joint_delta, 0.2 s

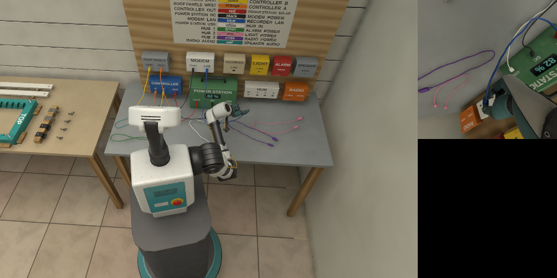R joints 15 20 102 -21 -84 -75, 466 -501 969, 10 -97 -23, 62 24 -74, 1, tips 9 34 125, 16 56 126, 7 45 63, -10 43 56, -22 42 51. Torso joints 372. Base. Camera -557 -54 2168, 59 -14 -80, -21 -98 1

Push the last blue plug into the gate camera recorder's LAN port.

R500503497504502502499t503511497i502488496m500500501r500500500l500500500 B493547500
